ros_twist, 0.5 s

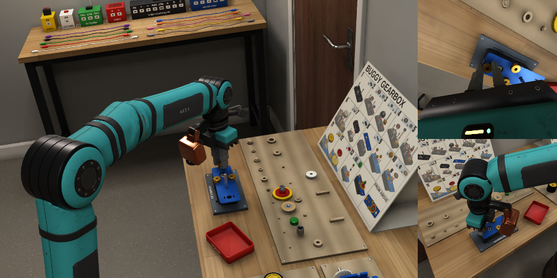R 715 -89 71, 0 0 -100, -39 -92 0, 20. Camera -428 -597 928, 77 36 -53, 37 -93 -10

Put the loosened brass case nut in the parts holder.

twist: {linear: {x: 0.084, y: -0.082, z: 0.021}, angular: {x: 0.00, y: 0.01, z: -1.63}}
gripper: {position: 0.000}
